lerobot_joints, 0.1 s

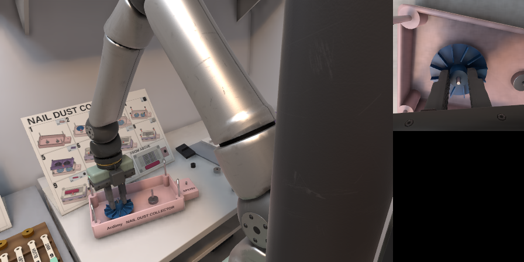R joints -2 32 8 116 -8 33 16, 491 68 44, 0 0 -100, 0 -100 0, 23. Torso joints 497. Base. Camera -109 265 492, 71 -59 -39, -65 -76 -5
{"j1.pos": -1.5, "j2.pos": 32.0, "j3.pos": 8.5, "j4.pos": 116.0, "j5.pos": -8.2, "j6.pos": 32.6, "j7.pos": 15.8, "grip.pos": 21, "t1.pos": 497.5, "forward.pos": 0.0, "left.pos": 0.0, "turn_left.pos": 0.0}

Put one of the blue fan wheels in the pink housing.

{"j1.pos": -1.5, "j2.pos": 32.0, "j3.pos": 8.5, "j4.pos": 116.0, "j5.pos": -8.2, "j6.pos": 32.6, "j7.pos": 15.8, "grip.pos": 31, "t1.pos": 497.4, "forward.pos": 0.0, "left.pos": 0.1, "turn_left.pos": 0.0}
